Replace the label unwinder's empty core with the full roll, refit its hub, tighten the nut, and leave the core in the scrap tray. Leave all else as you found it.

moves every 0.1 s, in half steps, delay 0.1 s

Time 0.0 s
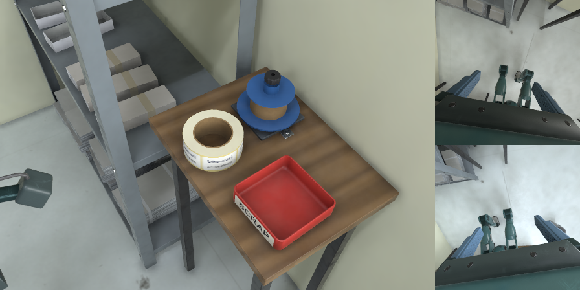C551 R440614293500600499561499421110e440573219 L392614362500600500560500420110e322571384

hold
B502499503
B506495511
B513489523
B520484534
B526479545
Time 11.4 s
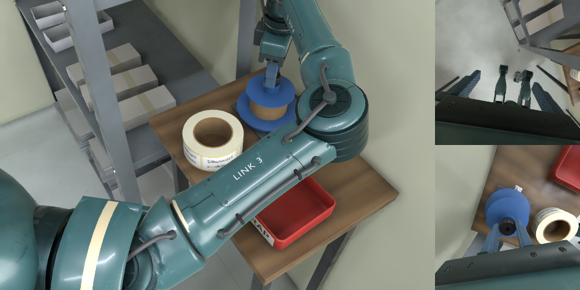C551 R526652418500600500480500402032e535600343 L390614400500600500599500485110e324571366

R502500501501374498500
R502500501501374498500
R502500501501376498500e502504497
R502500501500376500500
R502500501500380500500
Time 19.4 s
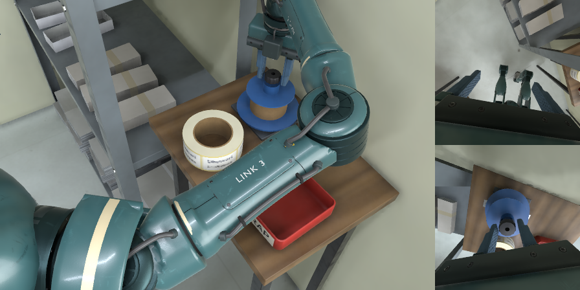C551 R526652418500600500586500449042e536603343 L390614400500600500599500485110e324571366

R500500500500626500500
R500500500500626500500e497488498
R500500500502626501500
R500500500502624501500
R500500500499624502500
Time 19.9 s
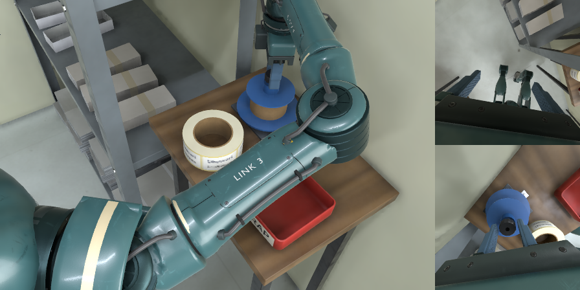C551 R526652418500600500491500400042e535600343 L390614400500600500599500485110e324571366

R500498500499624502500e494488501
R500498500500626500500
R500500500500624500500
R500502500500618500500
R500500500500606500500e496488499
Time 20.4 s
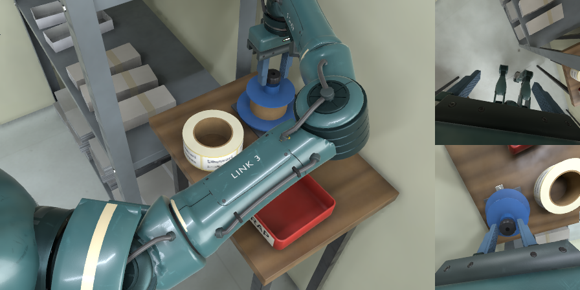C551 R526652417500600500407500463042e535599343 L390614400500600500599500485110e324572366

R500500500500566500500
R500500500500526500500
hold
hold
R500500500500494500460
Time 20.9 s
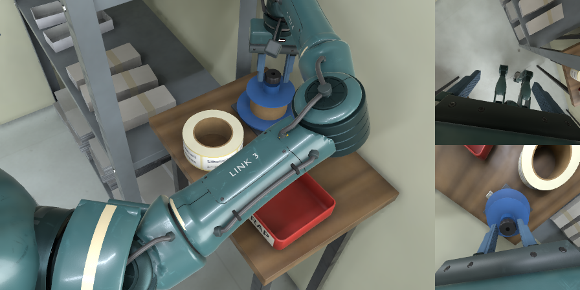C551 R527652417500600500400500503042e534597342 L390614400500600500599500485110e324572366

R500500500500480500500
R500500500500442500500
R500500500500402500500
R500500500500380500500
R500500500500376500500e503506499
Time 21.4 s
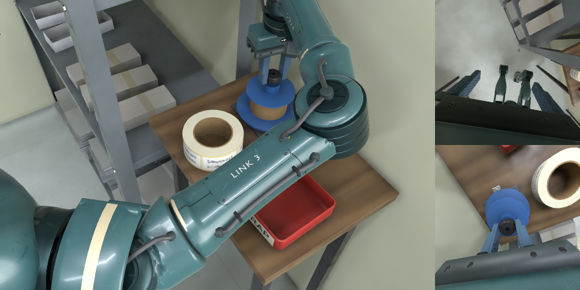C551 R526652418500600500411500454033e535598343 L390614400500600500599500485110e324572366

R500500500500374500500
R500500500501374498500
R500500500500374500500
R500500500500374500500e501504498
R500500500501376498500
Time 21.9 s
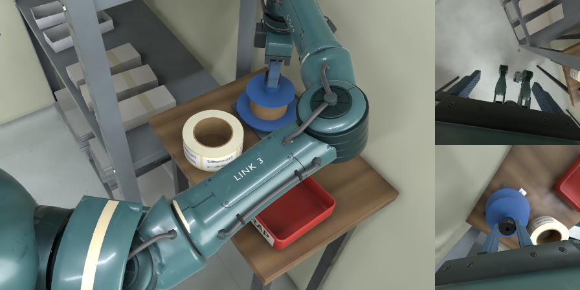C551 R526652418500600500491500400033e535601343 L390614400500600500599500485110e324571366

R500500500501376498500
R500500500500374500500
R500500500500376500500
R500500500500380500500e501502498
R500500500500394500510
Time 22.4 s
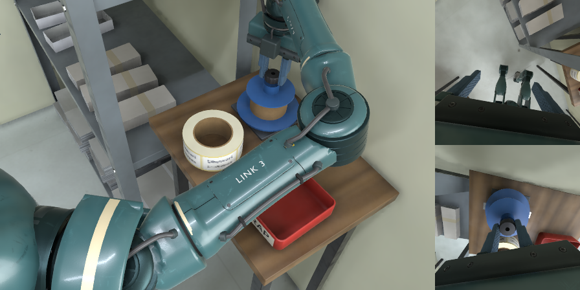C551 R526652417500600500585500448033e536603343 L390614400500600500599500485110e324571366

R500500500500440500508
R500500500500492500500
R502498501500554500500
R500498500500598500500
R500500500500622500500e498490496
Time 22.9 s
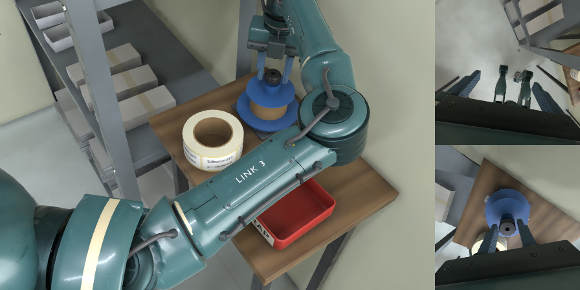C551 R526652418500600500598500478041e536603343 L390614400500600500599500485110e324571366

R500500500500624500500
R500500500500624500500
R500500500502626501500
R500500500502626501500e499490497
R500500500500626500500
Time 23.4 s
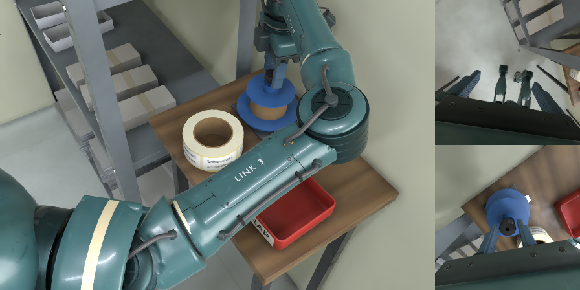C551 R527652418500600500514500401041e536601343 L390614400500600500599500485110e324571366

R500500500500624500500
R500500500500624500500
R500500500500626500500e496488499
R500500500500624500500
R500500500502618501500
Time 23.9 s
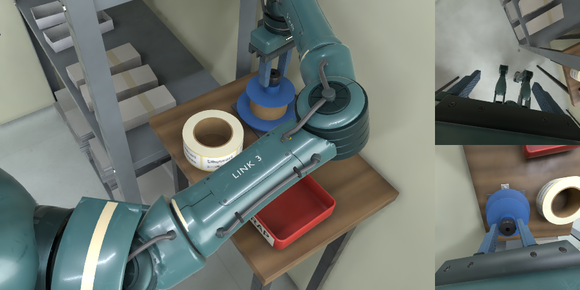C551 R527652417501600500417500444041e535599343 L390614400500600500599500485110e324571366

R500500500502604501460
R500500500500562500500
R500500500500508500500e496494502
R502500501500446500500e498498503
R500500500500402500500
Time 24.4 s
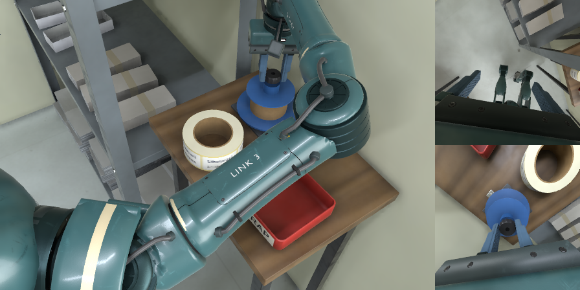C551 R526652417500600500400500492033e535597342 L390614400500600500599500485110e324571366

R500500500500380500500
R500500500501374498500
R500500500500374500500e502506501
R500500500500374500500
R500500500501374498500
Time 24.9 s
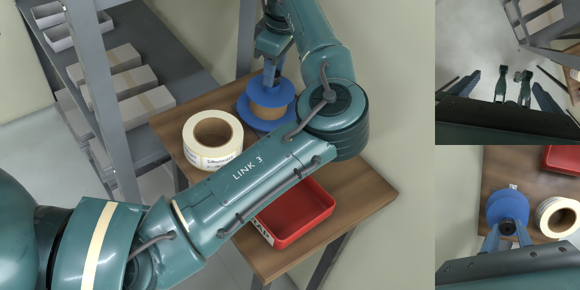C551 R526652417500600500459500409033e535600343 L390614400500600500599500485110e324571366

R500500500501374498500
R500500500501376498500
R500500500501376498500e501502503
R500500500500374500500
R500500500500376500500
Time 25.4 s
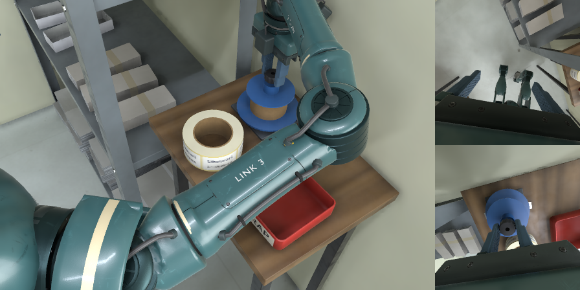C551 R526651418500600500564500423033e536602343 L390614400500600500599500485110e324571366

R500500500500382500500
R500500500500394500510
R501500498500438500509
R501500498500492500500e499494497
R500500500500554500500e498492499
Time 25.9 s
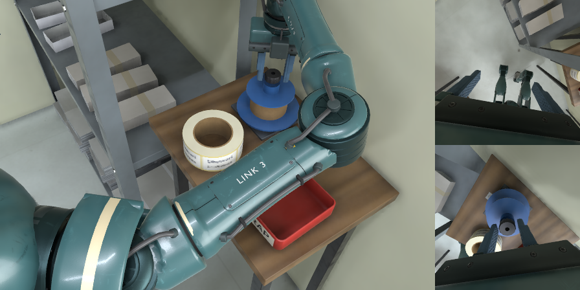C551 R527651417500600500600500493042e536604343 L390614400500600500599500485110e324571366

R499498502500598500500
R499500502500620500500
R500500500500624500500e498490496
R500500500500626500500
R500500500500626500500
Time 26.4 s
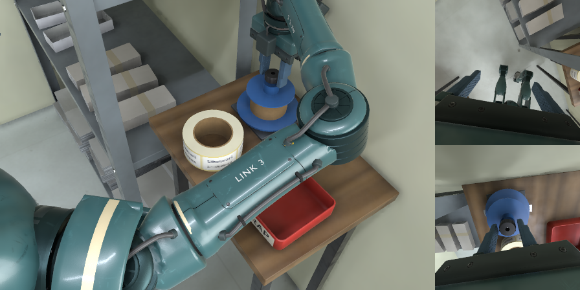C551 R526651418500600500565500424042e536602343 L390614400500600500599500485110e324571366

R500500500500624500500
R500500500500624500500e497488498
R500500500500626500500
R500500500500626500500
R500500500500626500500
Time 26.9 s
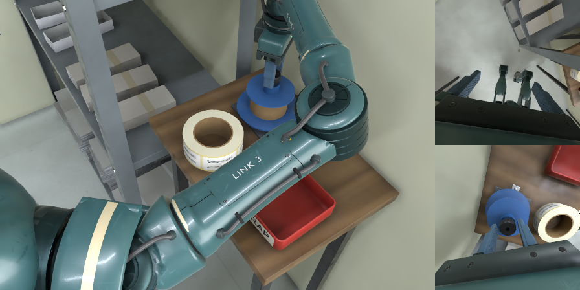C551 R526651418500600499449500414042e535599343 L390614400500600500599500485110e324571366

R500500500502624501500e497488501
R500500500502618501500
R500498500500604500460
R500500500500560500500
R500500500500508500500
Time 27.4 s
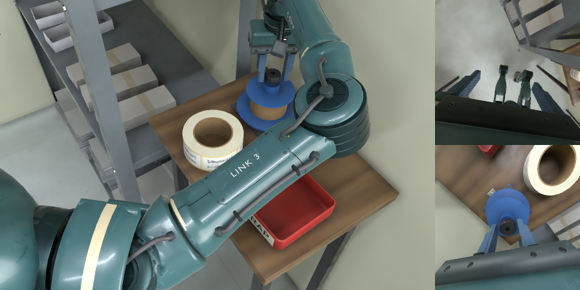C551 R527651418500600500400500497036e534597342 L390614400500600500599500485110e324571366

R500500500500446500500
R500500500500402500500
R500500500500380500500e503506499
R500500500501376498500
R500500500501374498500
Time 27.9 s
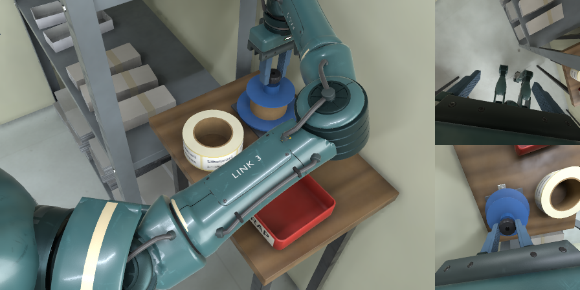C551 R526651418500600500417500445033e535599343 L390614400500600500599500485110e324571366

R500500500501374498500
R500500500501374498500e501504503
R502500501501374498500
R502500501501376498500
R502500501501376498500
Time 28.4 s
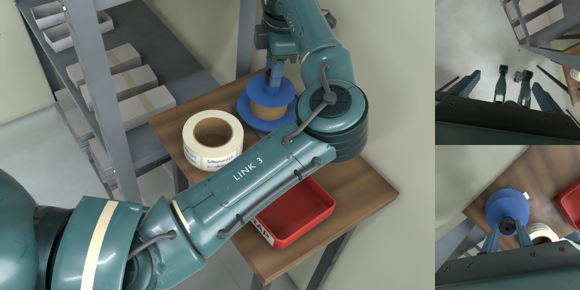C551 R526651417500600499525499403033e535601343 L390614400500600500599500485110e324571366

R502500501501376498500
R502500501501376498500e502502497
R502500501503380499500
R502500501503394499500
R502500501500434500500
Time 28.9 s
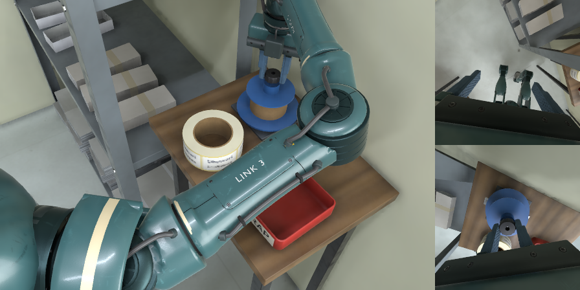C551 R526651417500600500597500476033e536602343 L390614400500600500599500485110e324571366

R500500500500474500500
hold
hold
R502500501500506500510
R502500501500518500508
R500500500500558500500
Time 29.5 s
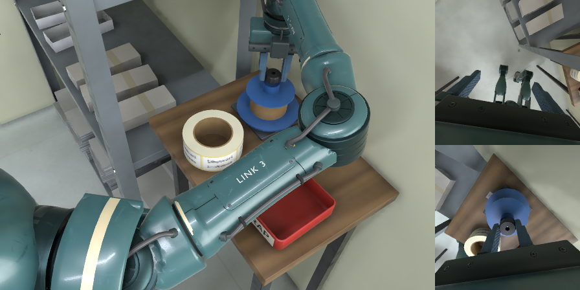C551 R526651417500600500600500495034e536603343 L390614400500600500599500485110e324571366

R498500499502598501500e499490497
R498500499502620501500
R500500500500624500500
R500502500500626500500
R500500500500626500500e497490498
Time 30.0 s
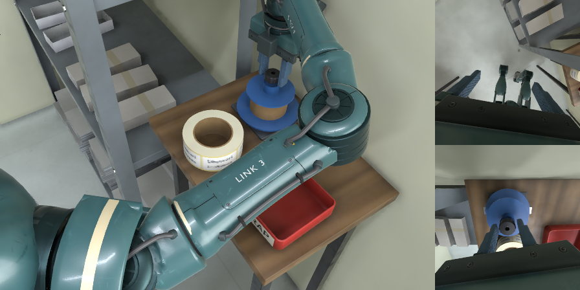C551 R526651417500600500565500424041e536602343 L390614400500600500599500485110e324571366

R500498500500626500500
R500498500502624501500
R500500500502624501500
R500500500499624502500e496488499
R500500500499624502500
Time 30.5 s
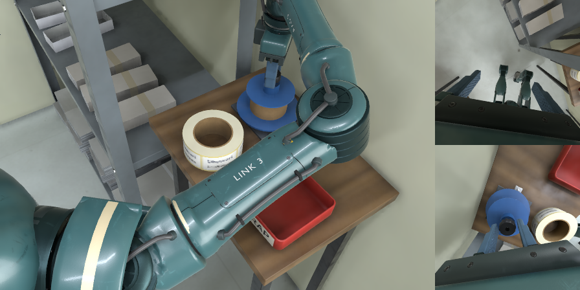C551 R527651417500600500459500409041e535600342 L390614400500600500599500485110e324571366

R499500502500624500500
R500502500500620500500
R500500500500606500460e495486497
R500500500500562500500
R500498500500508500500
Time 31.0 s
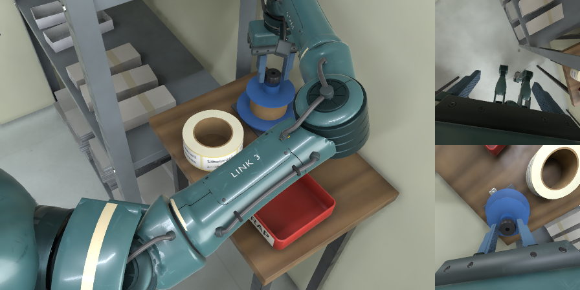C551 R526651417500600500400500490040e534597343 L390614400500600500599500485110e324571366

R500500500500446500500
R500500500500400500500
R500500500500378500500
R500500500500376500500
R500500500500376500500
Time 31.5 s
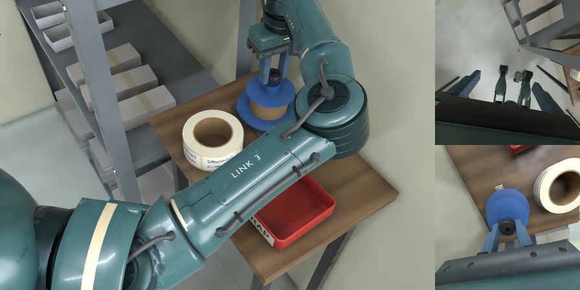C551 R526651417500600500417500444033e535599343 L390614400500600500599500485110e324571366

R500500500500374500500e502506501
R500500500500374500500
R500500500500374500500
R500500500500374500500e501504498
R500500500501376498500
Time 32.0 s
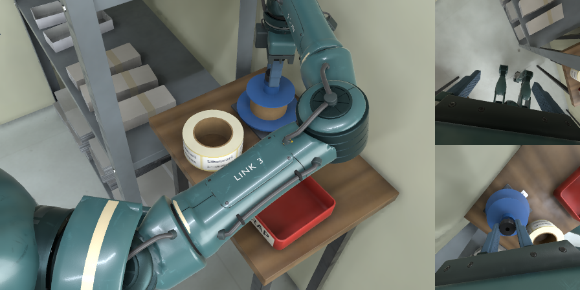C551 R526651418500600500513500401033e536601343 L390614400500600500599500485110e324571366

R500500500501376498500
R500500500500376500500
R500500500500380500500
R500500500500394500510e501502498
R501500498500438500509
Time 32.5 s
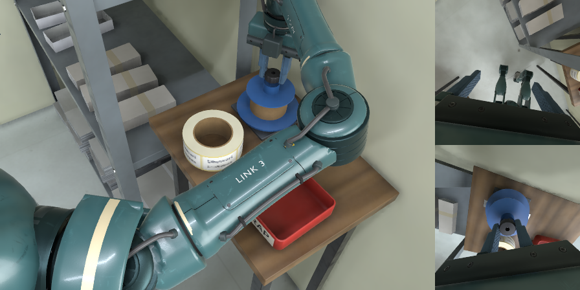C551 R526651418500600500590500457033e536603343 L390614400500600500599500485110e324571366

R501500498500492500500
R501500498500554500500
R500500500500600500500
R500500500500622500500
R500500500500624500500e498490496
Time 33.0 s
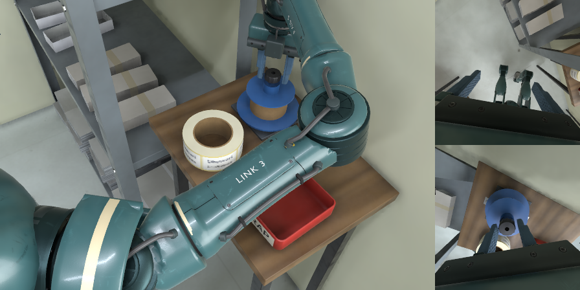C551 R527651417500600500595500469041e536603343 L390614400500600500599500485110e324571366

R500500500502626501500
R498498499502626501500
R498500499500626500500e497488498
R500500500499624502500
R501500503500622500500
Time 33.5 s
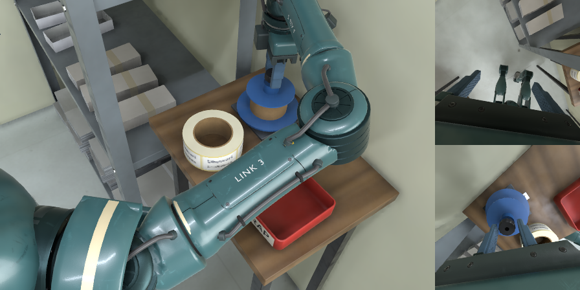C551 R526651417500600500503500400042e536600342 L390614400500600500599500485110e324571366

R500500500500612500460
R500500500500568500500
R500500500500512500500
R500500500500446500500
R500500500500400500500e501502498
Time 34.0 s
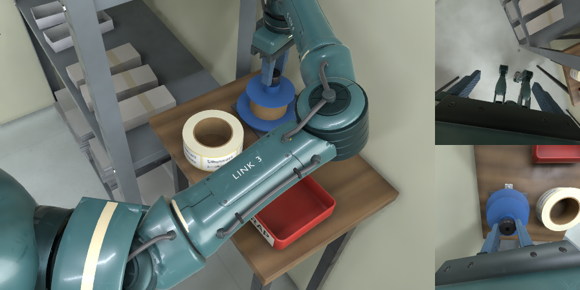C551 R526651417500600500437500423033e535599343 L390614400500600500599500485110e324571366

R500500500500378500500
R500498500500376500500
R500496500500376500500
R500496500500374500500
R500494500500374500500e500500500
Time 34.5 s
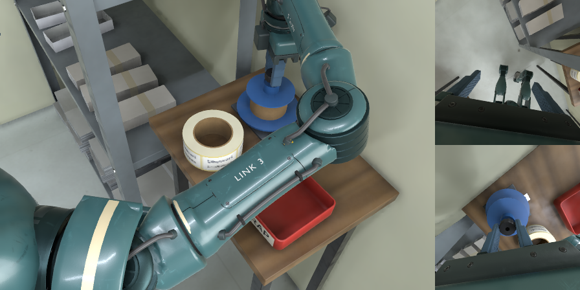C551 R526651418500600500531500405033e536601343 L390614400500600500599500485110e324571366

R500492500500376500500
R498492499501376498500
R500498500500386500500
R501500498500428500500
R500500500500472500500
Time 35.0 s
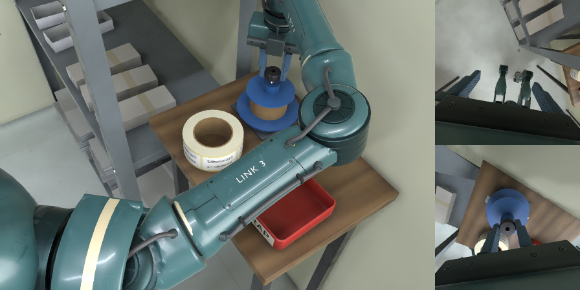C551 R526650417500600500599500484033e536603343 L390614400500600500599500485110e324571366

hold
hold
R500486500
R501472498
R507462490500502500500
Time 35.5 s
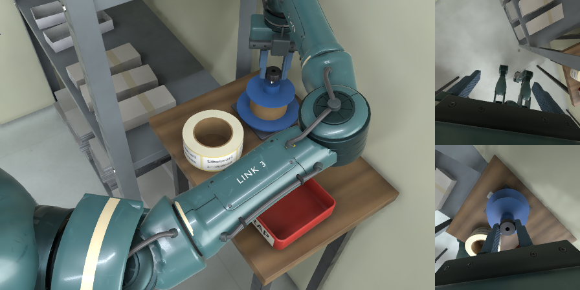C551 R526649417500600500600500496033e536603343 L390614400500600500599500485110e324571366

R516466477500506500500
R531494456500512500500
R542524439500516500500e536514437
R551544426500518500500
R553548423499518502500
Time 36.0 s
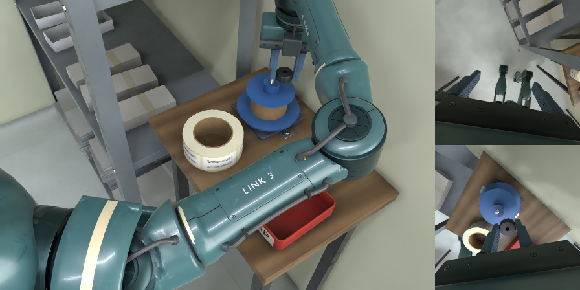C551 R532645409500600500599500489033e540603335 L390614400500600500599500485110e324571366

R555550421499520502500
R555550421498520499500
R555548421498520499500
R555548421500520500500
R555550421499520502500
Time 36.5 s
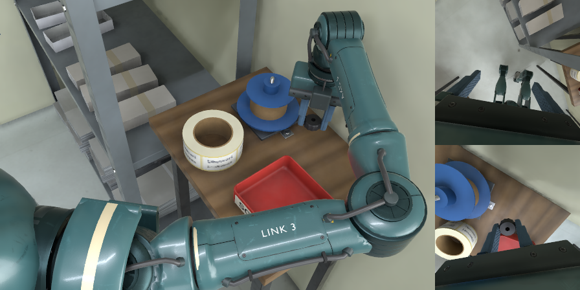C551 R546658389500600500596500472033e549613314 L390614400500600500599500485110e324571366

R553550423497520501500
R547546433498518499500
R539542444500514500500
R525536464500510500500
R514530480
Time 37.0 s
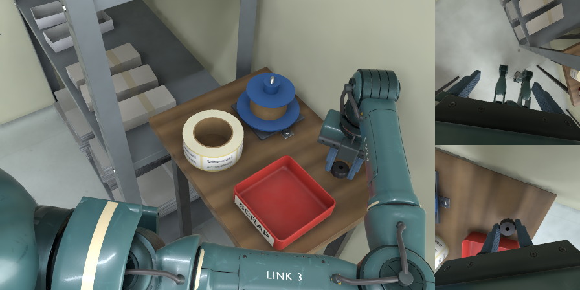C551 R558669372500600500590500457033e550623296 L390614400500600500599500485110e324571366

R506526492
R502524497
R500514500
hold
hold
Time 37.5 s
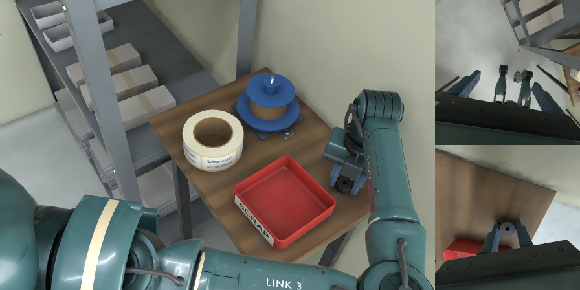C551 R561676368500600500589500455033e549625294 L390614400500600500599500485110e324571366

R500502500500500500512
hold
hold
hold
R500492500
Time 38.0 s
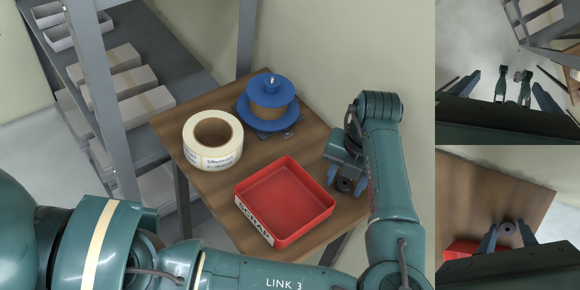C551 R561676368500600500589500455045e549625294 L390614400500600500599500485110e324571366

R500476500
R492458512500502500509
R478440531500504500500
R462436554500506500500
R451442571500506500500
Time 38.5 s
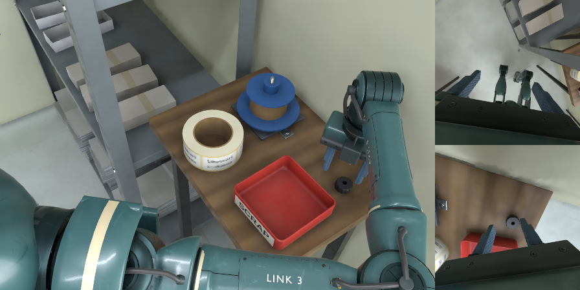C551 R558667372500600500588500453054e550623296 L390614400500600500599501485110e324571366

R444450581500508500500e495450577
R442452584500508500500
R443450582500508500500
R443452582500508500500
R442456584500510500500
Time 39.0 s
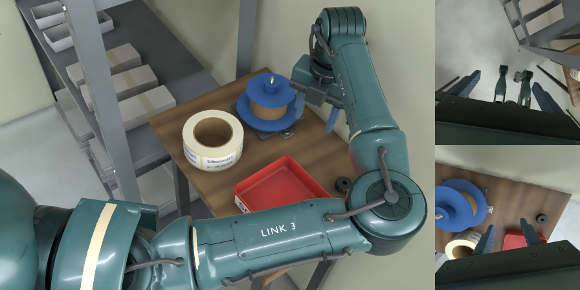C551 R543654393500600500585499447054e548611316 L390614400499600500599501485110e324571366

R441458586502510501500
R442470584502508501500e459462581
R444486581500508500500
R456512564
R474544538502504501500
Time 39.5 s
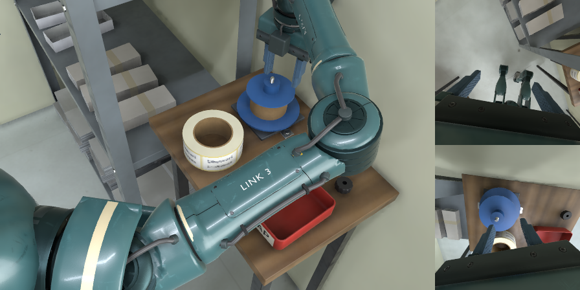C551 R529646414500600499580499440054e538601338 L390614400499600500599501485110e324571366

R491558516503502499500
R499550504
R499532502
hold
hold
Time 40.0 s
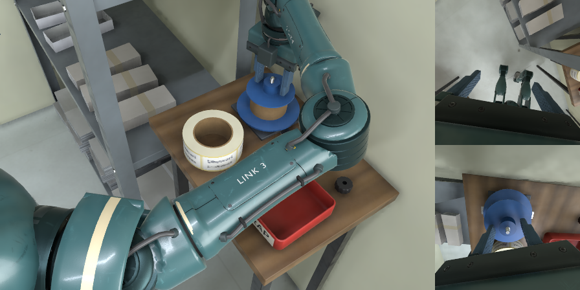C551 R526657418500600500579500439054e537605343 L390614400500600500599500485110e324571366

hold
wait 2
R500500500500500500460
R500500500500500500460
R500500500500500500460
R500500500500500500460
